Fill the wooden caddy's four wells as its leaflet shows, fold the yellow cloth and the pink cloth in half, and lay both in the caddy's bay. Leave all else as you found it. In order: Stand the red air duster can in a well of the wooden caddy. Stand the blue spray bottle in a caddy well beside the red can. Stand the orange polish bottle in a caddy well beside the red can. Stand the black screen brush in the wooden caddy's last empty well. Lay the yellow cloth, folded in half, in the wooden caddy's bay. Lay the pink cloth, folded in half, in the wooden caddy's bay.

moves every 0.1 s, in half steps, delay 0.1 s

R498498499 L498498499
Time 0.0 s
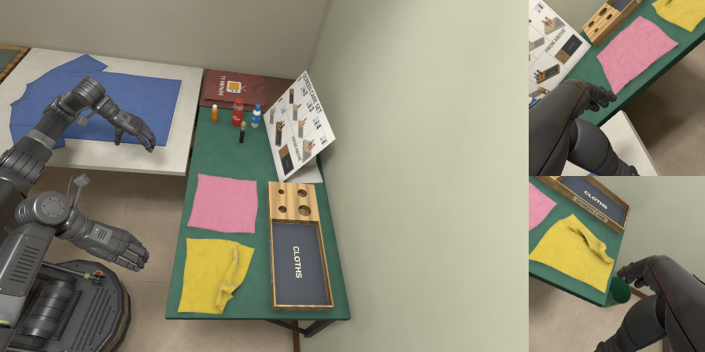C551 R437691327500600500599500489096t515488623i521606624m504606625r487607622l472604602e404651251 L415705432500600500401500511096t515512623i521394624m504394625r487393622l472396602e342707467

R497492498 L497492498
R497476498e498488503 L497476498e513498498
R495456497499500497500e493472503 L497458498501500498500e520486498
R494442499e490458505 L497442498e520470498
R494440499e487454506 L495438497e516460500
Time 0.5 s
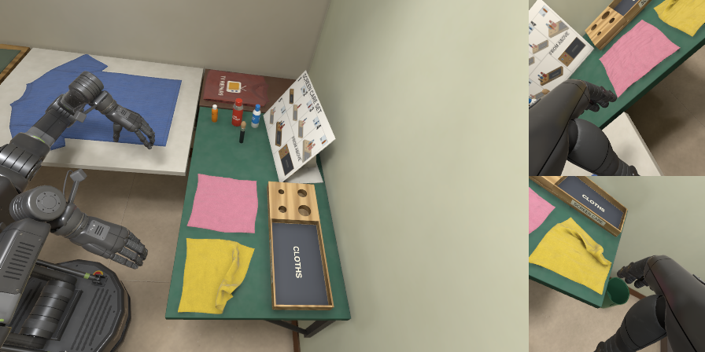C551 R436684327501600500599499489096t515488623i521606624m504606625r487607622l472604602e402647251 L415699432501600500401501511096t515512623i521394624m504394625r487393622l472396602e345704467

R498440499e487454506 L498438499e514454499
R501446498e488454504 L501444498500500500500e510456499
R502454497e489458503 L501452498e505460499
R502460497502500501500e492462502 L501458498e504466498
R504466498e495466501 L502466497e505472496
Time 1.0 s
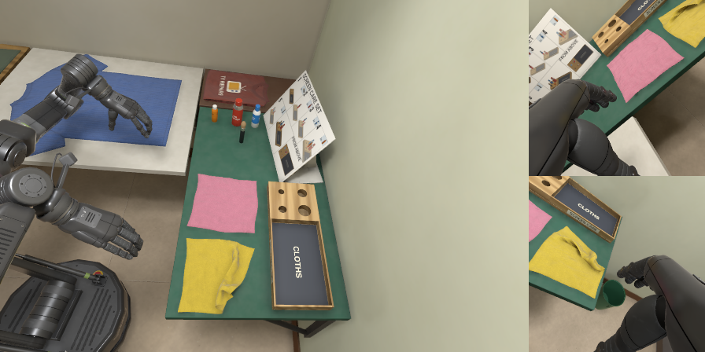C551 R436671327500600500599500489096t515488623i521606624m504606625r487607622l472604602e399636252 L415686432501600500401501511096t515512623i521394624m504394625r487393622l472396602e348693467

R504478498e496474502 L502476497e507484493
R502494497e501490503 L502490497499500502500e509500494
hold
hold
R498496499500500500500
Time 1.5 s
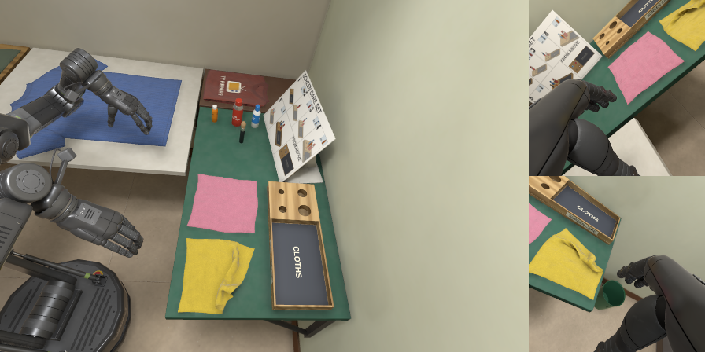C551 R437669327500600500599500489096t515488623i521606624m504606625r487607622l472604602e399633252 L415683432500600499401500511096t515512623i521394624m504394625r487393622l472396602e349692466

hold
R498496499
B505501501
B513503503
B524506505
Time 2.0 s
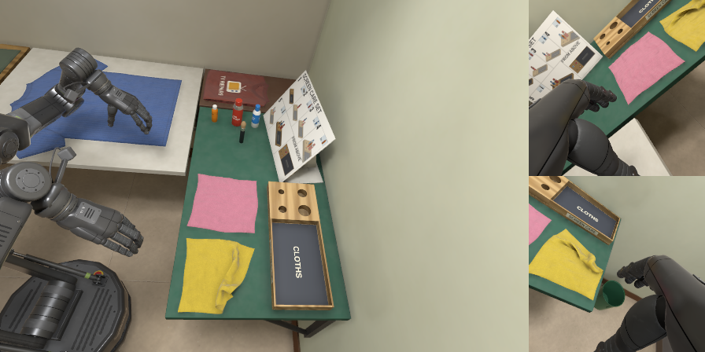C551 R438668328501600500599499489096t515488623i521606624m504606625r487607622l472604602e402633253 L416682432500600500401500510096t515512623i521394624m504394625r487393622l472396602e351692466

B534508507
B543510510
B550512511
B556513512
B560514513
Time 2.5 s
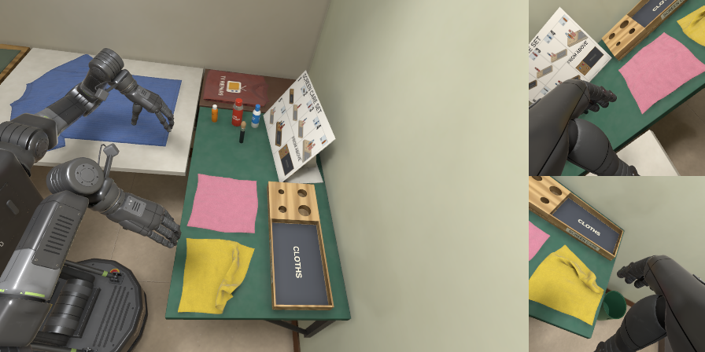C551 R463669335500600500600500493096t515488623i521606624m504606625r487607622l472604602e429633259 L438683439500600499400500507096t515512623i521394624m504394625r487393622l472396602e371691470

B561515514
B563515514
B563515514
B560514514
B554513512
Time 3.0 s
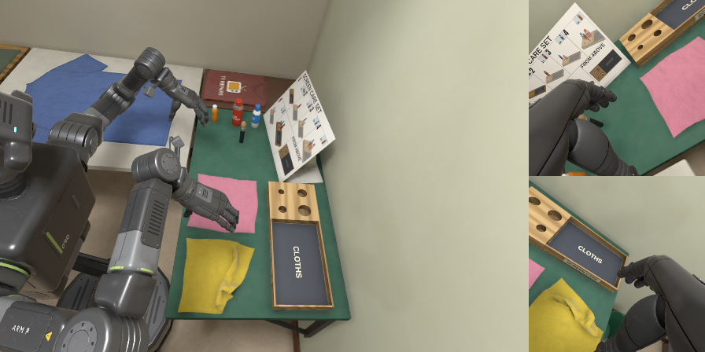C551 R498669347500600500600500498096t515488623i521606624m504606625r487607622l472604602e466633269 L467683449500600499400500501096t515512623i521394624m504394625r487393622l472396602e397692477

B549511511
B541509509
B532508507
B523506505
B512503503
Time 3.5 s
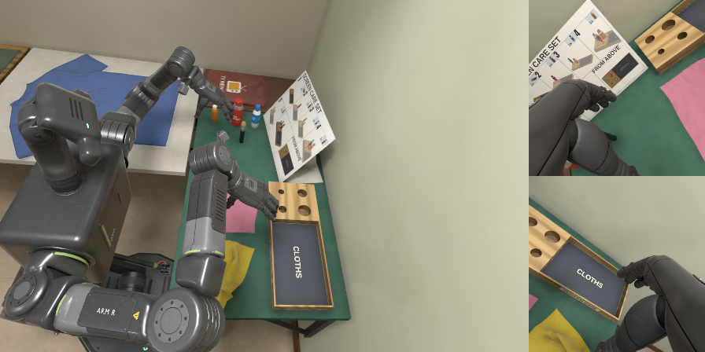C551 R518669355500600500600500501096t515488623i521606624m504606625r487607622l472604602e489633276 L484683456500600499400500498096t515512623i521394624m504394625r487393622l472396602e414692482

hold
hold
hold
hold
hold
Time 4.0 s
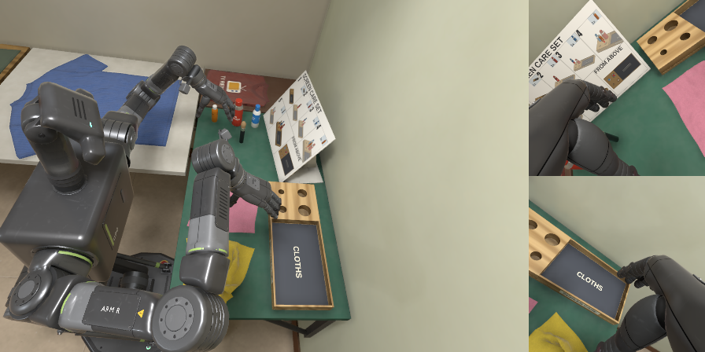C551 R518668355500600500600500502096t515488623i521606624m504606625r487607622l472604602e490633276 L484683456500600499400500498096t515512623i521394624m504394625r487393622l472396602e414691482

hold
hold
hold
R493504484 L502502513500496500500t500498501i500502501m500502500r500502500l500501501
R489514468 L509508531500492500500t500493501i500507501m500508500r500508500l500505503
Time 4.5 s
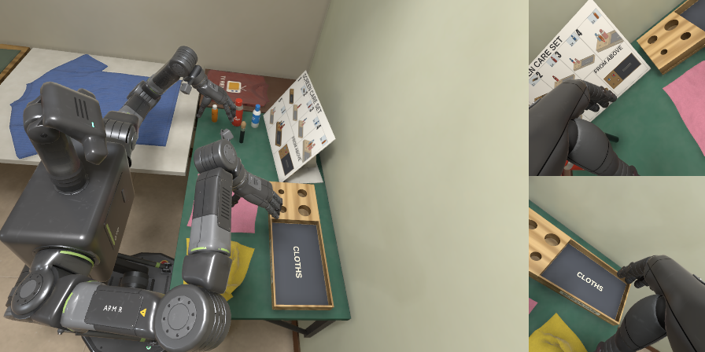C551 R518669355500600500600500502096t515488623i521606624m504606625r487607622l472604602e490633275 L484683457500600499400500497096t515512623i521395624m504394625r487394622l472396602e414692482

R484526446 L518514555500488500500t500489501i500511501m500512500r500512500l500508504
R480534429 L525518574500484500500t500493500i500506500m500511500r500511500l501508504
R474540416 L529522590502480501500t500495500i500504500m500505500r500505500l500502501
R471544410 L530526596503478499500t500496500i500502500m500501500r500503500l500502501
R470546407 L531528599503476499500t500488501i500507501m500503500l500502501
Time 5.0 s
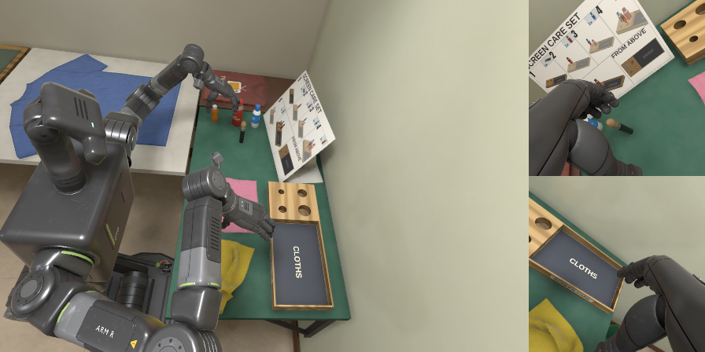C551 R513678338500600500600500502096t515488623i521606624m504606625r487607622l472604602e487639258 L490688476499600499401499483080t515501624i521405625m504406625r488406622l472404606e413695481

R472544408 L532528601501476498500t500497500i500501500m500501500
R473542413 L534526602501476498500t500492500i500503500m500503500
R477536423 L532526604503476499500t500504500i500499500m499500500
R482528442 L532526601503476499500m500499500e502474508
R489518460 L532526601503476499500i500499500m500499500e505466510
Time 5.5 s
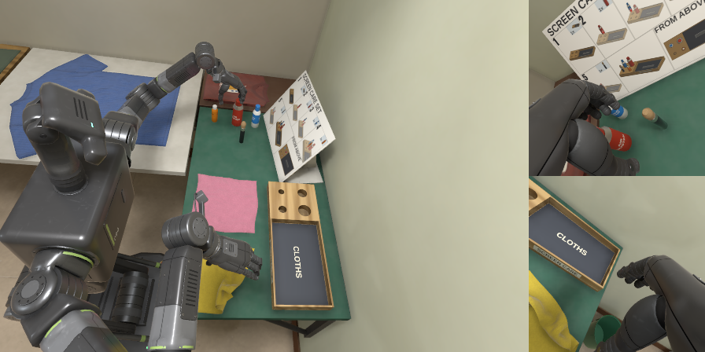C551 R507687319500600500600500502096t515488623i521606624m504606625r487607622l472604602e477648239 L498696501500600499407499464073t515496625i521408626m504408625r488407622l472406607e414692482

R495510478 L534526602503476499500e507458511
L533528600503478499500
R499500497 L530534589501480498500
L525538571501484498500
L517538545501488498500
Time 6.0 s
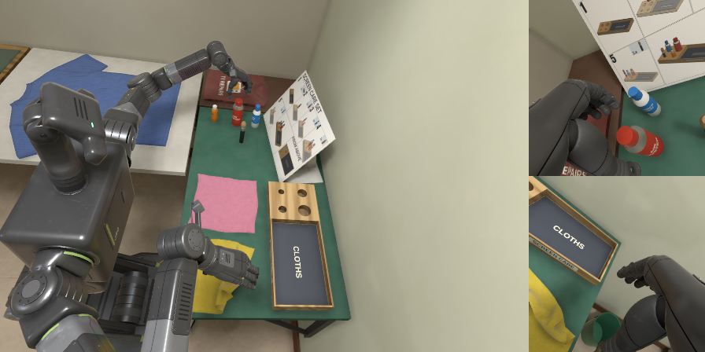C551 R506689317500600500600500502096t515488623i521606624m504606625r487607622l472604602e475649237 L505705524499600499414499449075t515498625i521408626m504408625r488407622l472406607e416681485

L508530521
L503518507
L500506500
L499500497503500499500
hold
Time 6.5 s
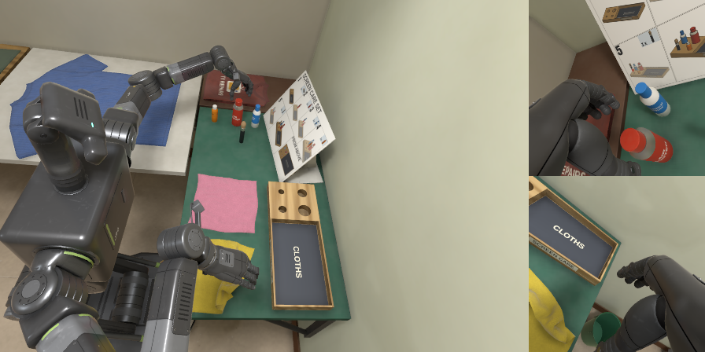C551 R506689317500600500600500502096t515488623i521606624m504606625r487607622l472604602e475649237 L507709527500600500416500446075t515498625i521408626m504408625r488407622l472406607e417681485

hold
L501496498
hold
hold
hold
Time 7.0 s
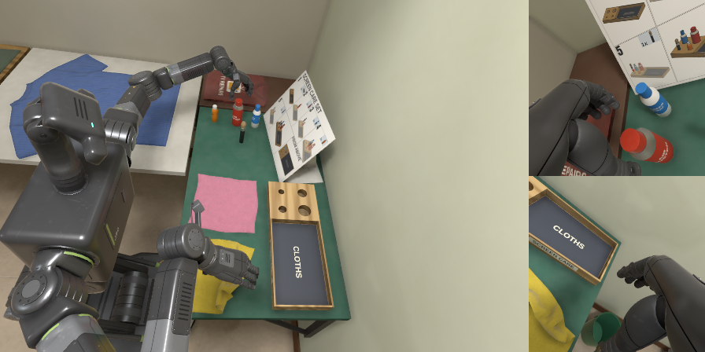C551 R506689317500600500600500502096t515488623i521606624m504606625r487607622l472604602e475649237 L507709527500600500416500446075t515498625i521408626m504408625r488407622l472406607e417681485

hold
R500498496 L499494495
hold
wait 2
L500514500t500499500i500501500m500503500r500503500l500502501
L499530502t500497500i500503500m500505500r500505500l500504502
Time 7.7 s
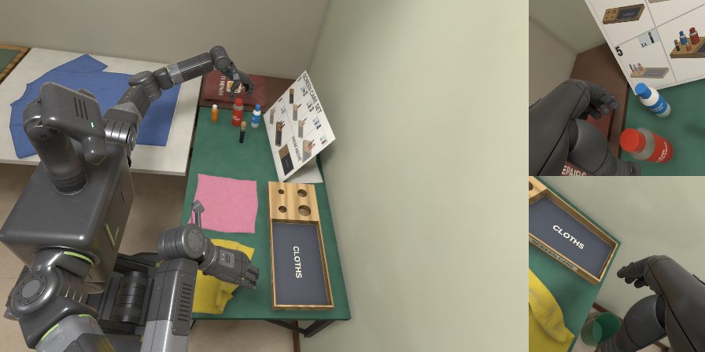C551 R506689316500600500600500502096t515488623i521606624m504606625r487607622l472604602e475649237 L507709527500600500416500446075t515498625i521408626m504408625r488408622l472406607e417682485

L497546501i500503500m500505500r500505500l500504502
L497552501t500497500i500503500m500505500r500505500l500504501
L498556499t500497500i500503500m500505500r500505500l500505501
L501554498i500503500m500505500r500505500l500503500e493518496
L499546497t500497500i500504500m500505500r500505500l500500499
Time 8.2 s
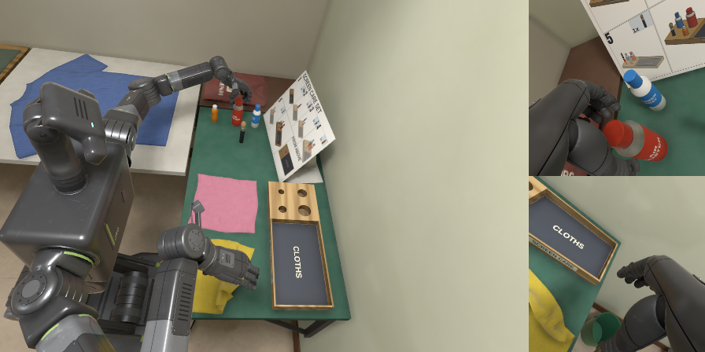C551 R506689316500600500600500502096t515488623i521606624m504606625r487607622l472604602e475649237 L506723527500600500416500446064t515493625i521413626m504416625r488416622l473417611e415688483

L499536497t500497500m500505500r500505500l499497498
R499498497 L499520497t500497500i500504500m500505500r500505500l499497498
Lt500497500i500504500m500505500r500505500l499495498
Lt500496500i500504500m500505500r500505500l499492498
Lt500496500i500504500m500505500r500505500
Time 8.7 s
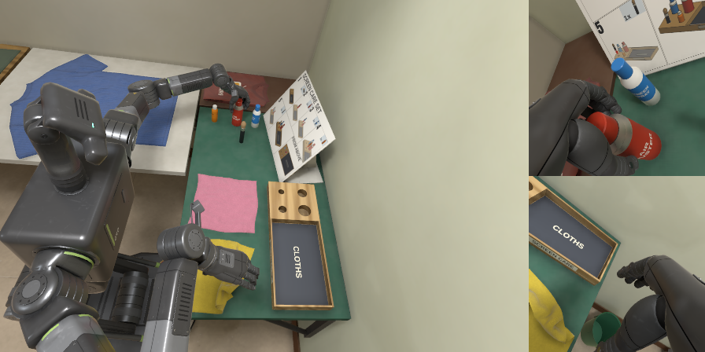C551 R506689316500600500600500502096t515488623i521606624m504606625r487607622l472604602e475649236 L506728527500600500416500446053t515489625i521419626m504424625r488424622l473416611e415689483

Lt500496500i500505500m500505500r500505500
Lt500495500i500505500m500505500r500505500
Lt500500499i500506500m500501500r500505500
Li500506500r500505500
Li500506500r500505500
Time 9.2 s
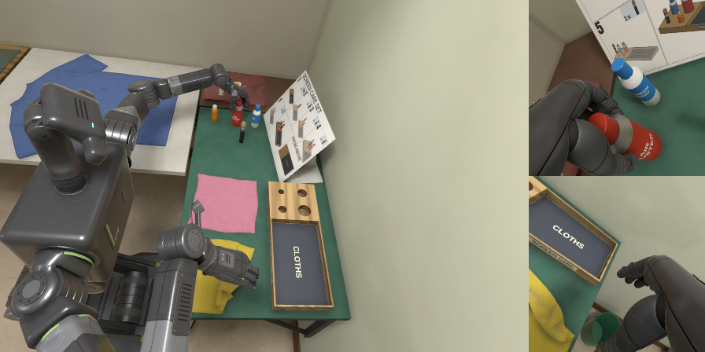C551 R506689316500600500600500502096t515488623i521606624m504606625r487607622l472604602e475649236 L506728527500600500416500446045t515487624i521427626m504427626r488432622l472410609e415689483

Lr500505500
Lt500491500i500504499m500503499r500501500
L500496500t501482498i500506498m500505498r500499500e504506498
Lt501476496i500510497m500506498l500501500e509522494
Lt501479497e514536488
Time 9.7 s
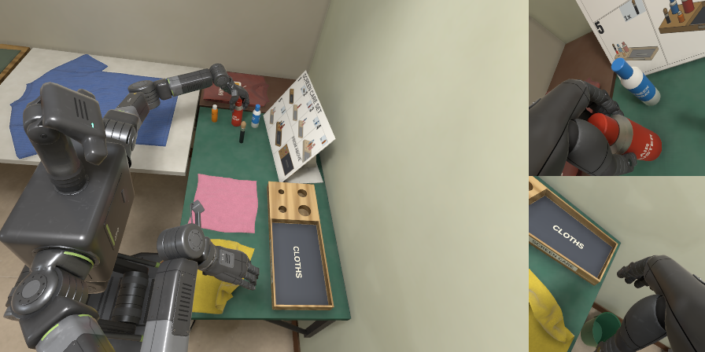C551 R506689316500600500600500502096t515488623i521606624m504606625r487607622l472604602e475649236 L506728527500600500415500447042t515485624i521428625m504428625r488434622l472410609e415691482

Li499513497m500507498r500501500e518544485
L499496497t502480497l500501500e521542485
L499488497l500502501e519530488
L499470497
L499444495
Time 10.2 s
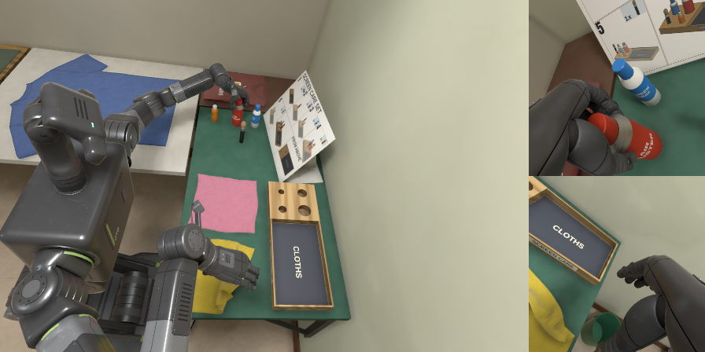C551 R506689316500600500600500502096t515488623i521606624m504606625r487607622l472604602e475649236 L506726527500600500416500446041t515484624i521428625m503429625r488435622l472412610e419699480

L494418487l500499500
L484412465500504500500
L470430435500508500500
L460460408500512500500
L456482396499514502500
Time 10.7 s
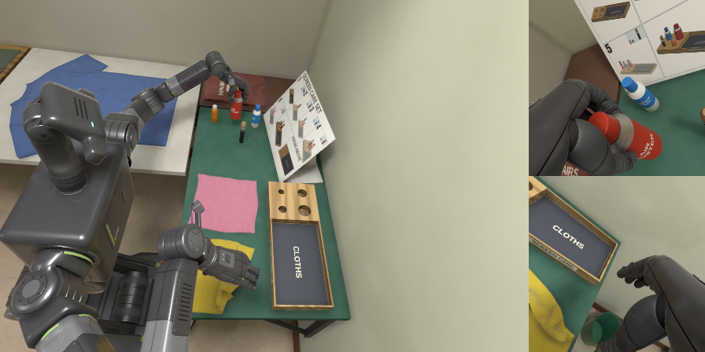C551 R506689316500600500600500502096t515488623i521606624m504606625r487607622l472604602e475649236 L502710516501600501413501450041t516484624i521428625m503429625r488435622l472412610e416699480

L464494389499514502500
L482498384499514502500
L504498383497514501500
L521496384497516501500
L538498387497516501500
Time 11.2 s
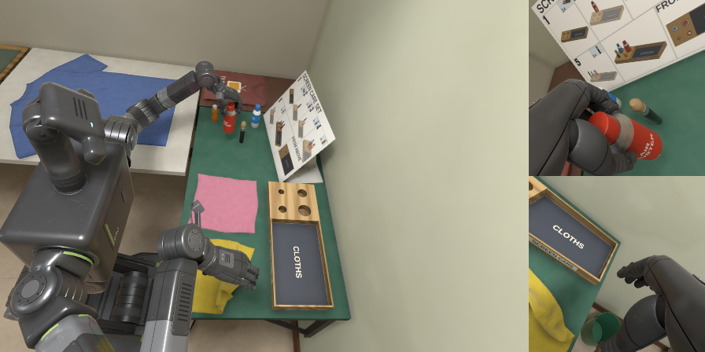C551 R506689316500600500600500502096t515488623i521606624m504606625r487607622l472604602e475649237 L499710489500600500408500461041t516484624i521428625m503429625r488435622l472412610e413707476

L551498390500514500500
L561498397500514500500t500480496l500498499
L568496401500514500500
L571496407498512499500
L572498413498510499500
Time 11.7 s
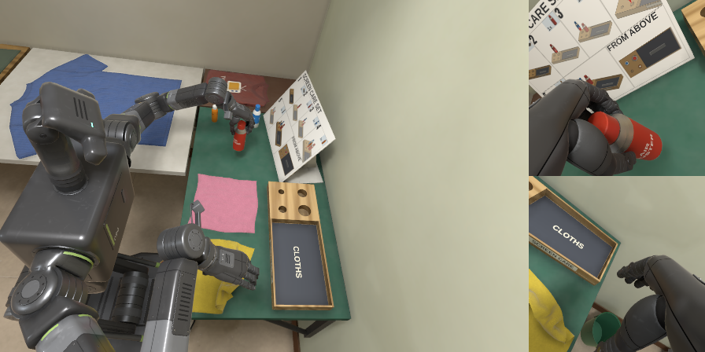C551 R506689316500600500600500502096t515488623i521606624m504606625r487607622l472604602e475649237 L513710465500600501404500472041t515484624i521428625m503429625r488435622l473413610e423697480

L576498418498510499500
L582496419498510499500
L585496414498512499500
L585496414499512497500
L583494415501512498500
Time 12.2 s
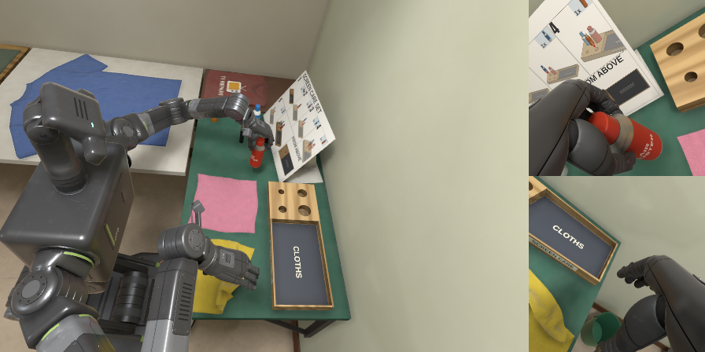C551 R506689316500600500600500502096t515488623i521606624m504606625r487607622l472604602e475649237 L533710445500600500402500481041t515484624i521428625m503429625r488435622l473414610e448700472

L583494415501510498500
L583494415500510500500
L582496416498510499500
L581496418499510497500
L581496418501510498500
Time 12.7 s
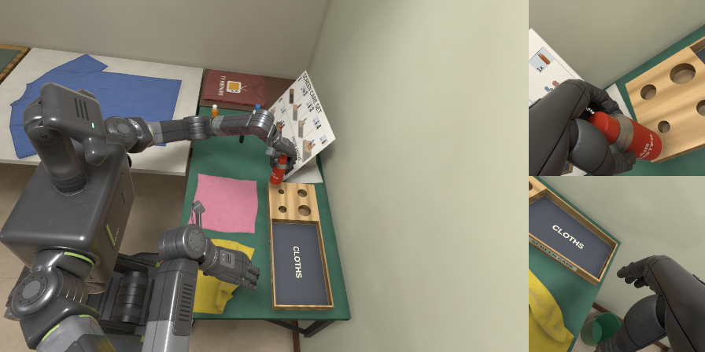C551 R506689316500600500600500502096t515488623i521606624m504606625r487607622l472604602e475649237 L553710424499600500401499489041t515484624i521428625m503429625r488435622l473414610e470701455

L581496418501512498500
L583496417499512497500
L578498421499510497500e558484416
L573502427499508497500
L558508439500508500500
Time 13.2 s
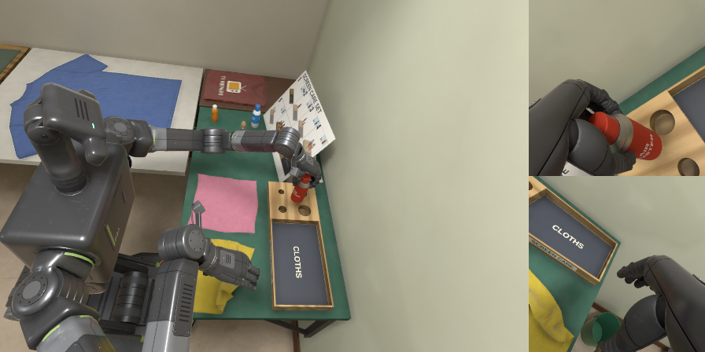C551 R506689316500600500600500502096t515488623i521606624m504606625r487607622l472604602e475649237 L573710404500600500400500498041t515484624i521428625m503429625r488435622l473413610e486697436

L540514461
L521516480
L506510494499500497500
hold
hold
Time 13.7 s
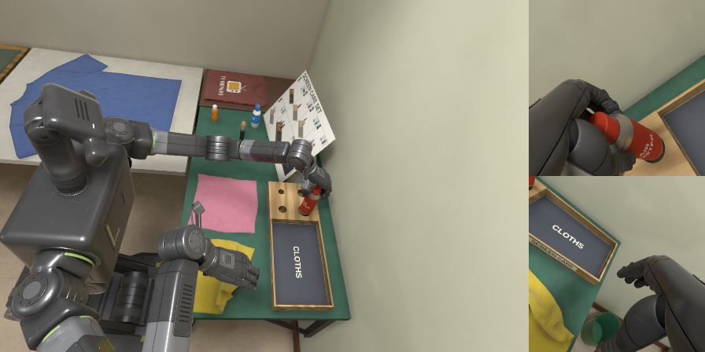C551 R506689316500600500600500502096t515488623i521606624m504606625r487607622l472604602e475649237 L579713399500600500400500501041t515484624i521428625m503429625r488435622l473413610e489696429

Lt502480497m501506499
hold
hold
hold
L496496502
hold
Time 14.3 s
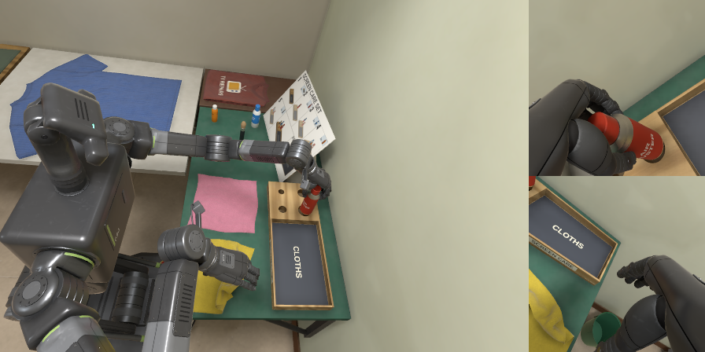C551 R506689316500600500600500502096t515488623i521606624m504606625r487607622l472604602e475649237 L579713399500600500400500501041t515484624i521428625m504429625r488435622l473413610e488696430

hold
hold
L496506502503500499500
L495514504
L495520504503500499500
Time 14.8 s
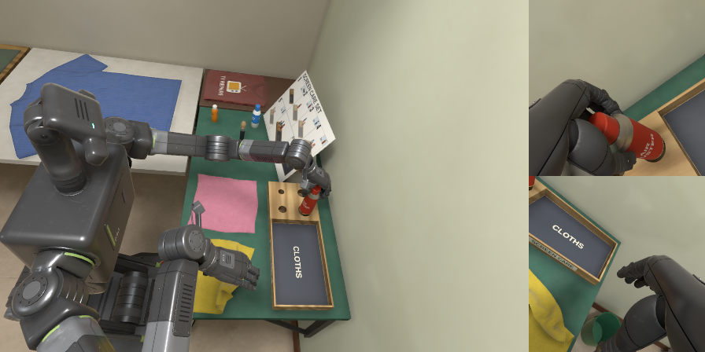C551 R506689316500600500600500502096t515488623i521606624m504606625r487607622l472604602e475649237 L578714399500600501400500501041t515484624i521428625m504429625r488435622l473413610e488697430

L496520502
L497526501
L497530501
L498530499
L498528499
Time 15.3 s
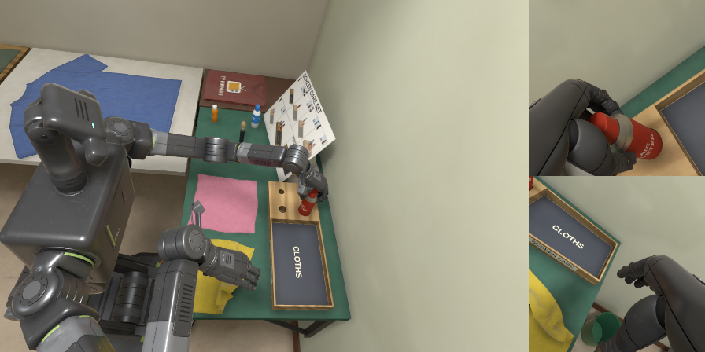C551 R506689316500600500600500502096t515488623i521606624m504606625r487607622l472604602e475649237 L578721400500600502400500501041t515484624i521428625m504429625r488435622l473413610e486700430

L498516499
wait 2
Lt502485497i500510498m501505498l500499500
L497498501t501495500i500503500m500502500
Lt500501500i500499500m500499500r500499500
Li500499500m500498500r500498500l500499500
Lt500501500i500498500m500498500r500497500l500498499
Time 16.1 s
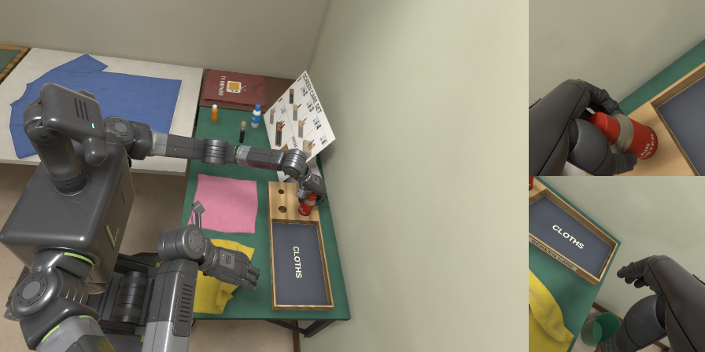C551 R506689316500600500600500502096t515488623i521606624m504606625r487607622l472604602e475649237 L578724400500600502400500501045t515486625i521426626m504427626r488434622l472411609e486701430

L497496501t500502500i500498500m500497500r500497500l500498499
L497480501t500505500i500493500m500493500r500493500l500494498
L497460501t500509500i500489500m500487500r500485500l500490496
L498428503t500506500
L492410509t500502500r500488500l499494497
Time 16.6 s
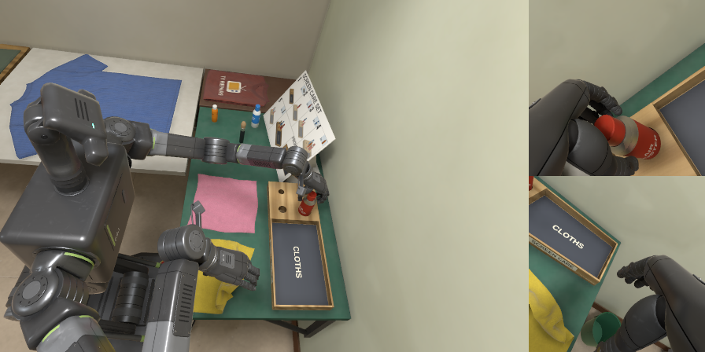C551 R506689316500600500600500502096t515488623i521606624m504606625r487607622l472604602e475649237 L578717400500600502400500501063t515494625i521416626m504415626r488420622l473406607e487698430

L476412535500496500500r500493500l499497499
L459430564500492500500l499498499
L446458589500490500500l499500500
L439482601500490500500l500502501
L438498605500488500500l500503501e448514578
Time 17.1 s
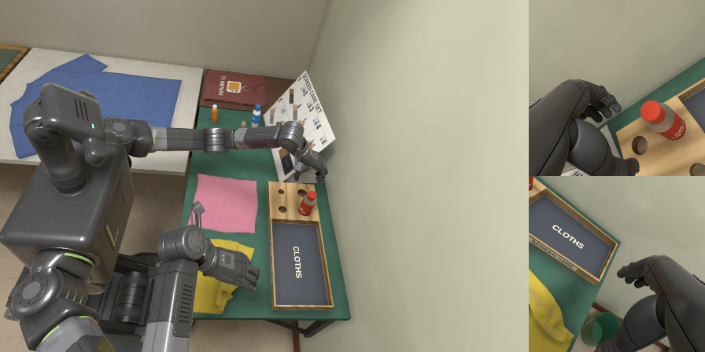C551 R506689316500600500600500502096t515488623i521606624m504606625r487607622l472604602e475649237 L569703415501600502400501495064t515493625i521414626m504413626r488413622l472404607e483696442

L441500605499488502500l501504501
L445500605499488502500l500504501
L447502606499488502500l500503501
L450502608500488500500l500503501
L454502610500486500500l500502501
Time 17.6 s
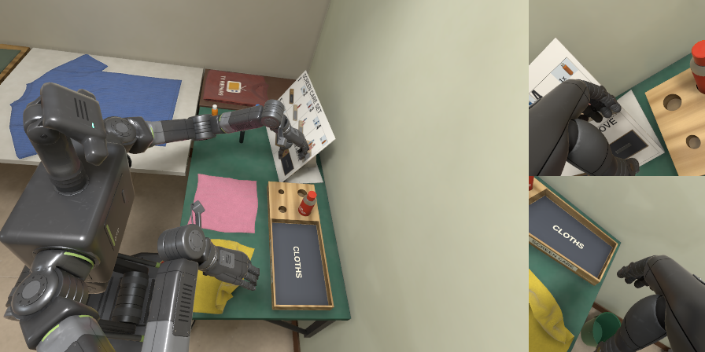C551 R506689316500600500600500502096t515488623i521606624m504606625r487607622l472604602e475649237 L556704442500600501401501484064t515493625i521414626m504413625r488413622l472410609e469698459

L456502611500486500500
L458502610500486500500
L460502612500488500500
L460502612500488500500
L463502611500488500500
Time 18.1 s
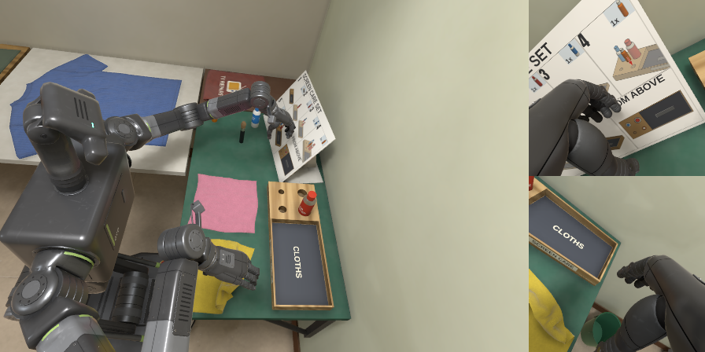C551 R506689316500600500600500502096t515488623i521606624m504606625r487607622l472604602e475649237 L546705469501600501404501474064t515493625i521414626m504413625r488413622l472411609e455696470

L463504614500486500500
L463504614500486500500
L463504614500486500500
L466502610500486500500
L465504612500486500500
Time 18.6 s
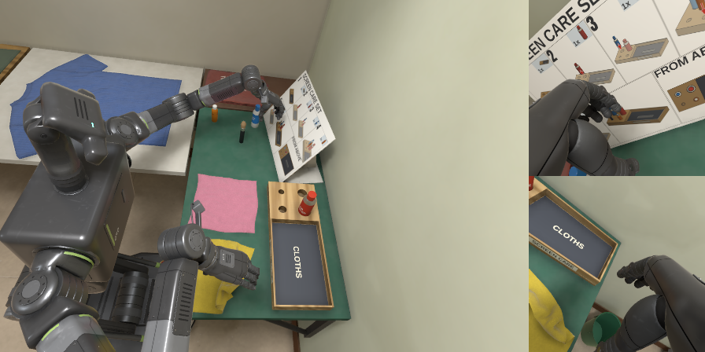C551 R506689316500600500600500502096t515488623i521606624m504606625r487607622l472604602e475649237 L538707497500600500407500463064t515493625i521414626m504413626r488413622l472411609e446692476

L465502612500486500500
L466504610502488501500
L469512601502488501500
L473522587500490500500
L481530559500492500500
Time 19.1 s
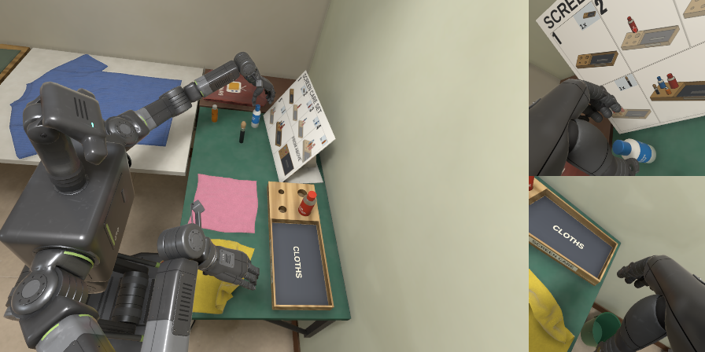C551 R506689316500600500600500502096t515488623i521606624m504606625r487607622l472604602e475649237 L530710523500600499412499453064t515493625i521414626m504413625r488413622l472411609e445688478

L489530529
L496520507503498499500
L498506499
hold
hold
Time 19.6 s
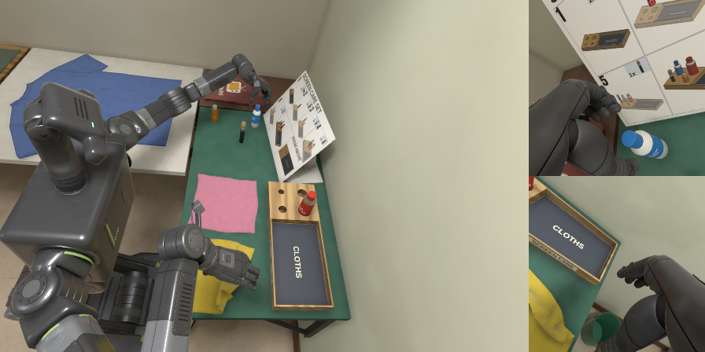C551 R506689316500600500600500502096t515488623i521606624m504606625r487607622l472604602e475649236 L529715527500600500412500452064t515493625i521414626m504413625r488413622l472411609e444689478

hold
hold
L500496496
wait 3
L497510498t500498500i500502500m500503500r500503500l500503500
L495526497t500496500i500504500m500505500r500505500l500505500
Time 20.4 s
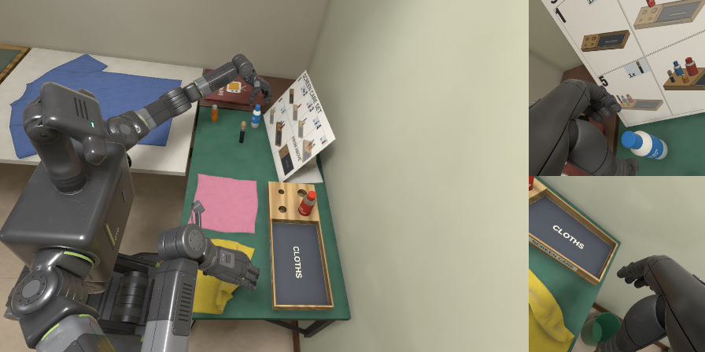C551 R506689316500600500600500502096t515488623i521606624m504606625r487607622l472604602e475649236 L529715527500600500412500452064t515493625i521414626m504414626r488414622l472412609e444689478

L495542497t500496500m500505500l500505500
L498548496t500496500i500504500m500505500r500505500l500505500
L499550497t500496500i500505500m500505500r500505500l500505500
L499548497t500496500i500505500m500505500r500505500l500505500
L499542497t500496500i500505500m500505500r500505500l500505500e494510499
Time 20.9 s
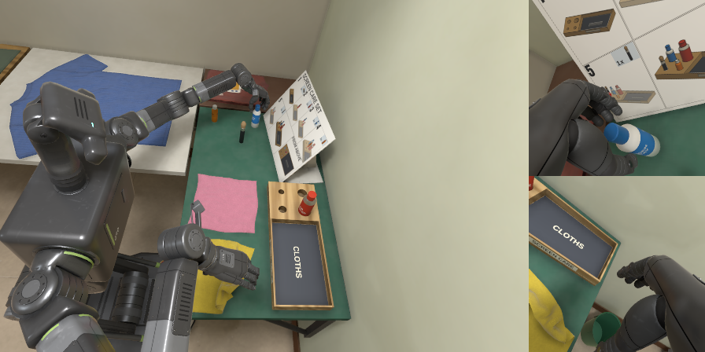C551 R506689316500600500600500502096t515488623i521606624m504606625r487607622l472604602e475649236 L529727527500600500412500452050t515487625i521422626m504422626r488422622l472421609e442694477

L499532497t500496500i500506500m500506500r500505500l500505500
L498516499t500496500i500506500m500506500r500505500l500505500
L498504499t500496500i500506500m500506500r500505500l500505500
Lt500495500i500506500m500506500r500505500l500505500
Lt500495500i500506500m500506500r500505500l500505500
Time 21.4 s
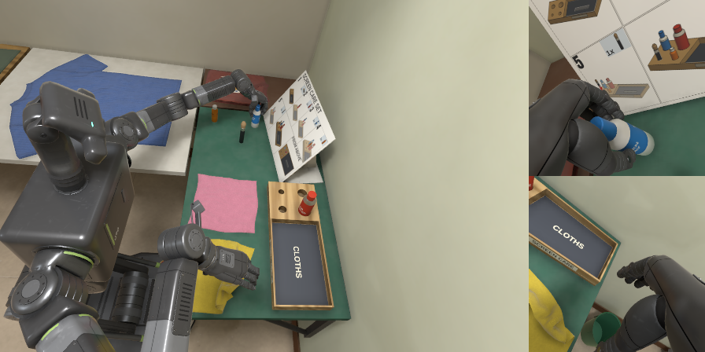C551 R506689316500600500600500502096t515488623i521606624m504606625r487607622l472604602e475649236 L529732527500600500412500452035t515481625i521430626m504431626r488430622l472429609e441695477

Lt500495500i500506500m500506500r500505500l500505500
Lt500498499i500502499m500501499r500507500l500506500
Lt500490498i500505498m500502498
Lt501482496i499508498m500503498
Lt502478495i499510497m500506498
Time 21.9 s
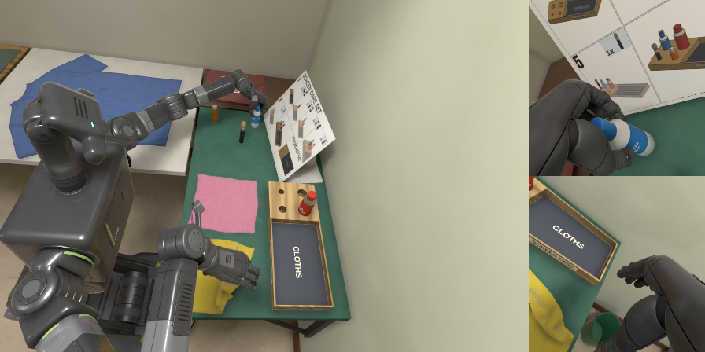C551 R506689316500600500600500502096t515488623i521606624m504606625r487607622l472604602e475649236 L529732527500600500412500452031t515479624i521433625m504433625r488438622l472436609e441695477

Li499511497
Li500513497m501508498r500502500l500502500
L499486497
L499470497
L499442497t501480495
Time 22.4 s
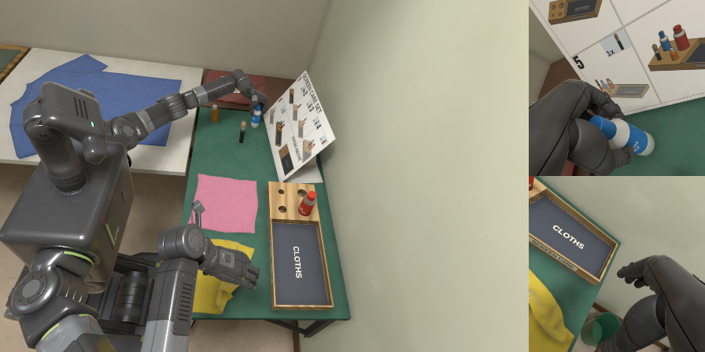C551 R506689316500600500600500502096t515488623i521606624m504606625r487607622l472604602e475649236 L529730527500600500412500452029t515477624i522433626m504433626r488440622l472438609e441694477

L498416496
L495404481500502500500
L495404455500506500500
L494428421500510500500
L493460400500512500500
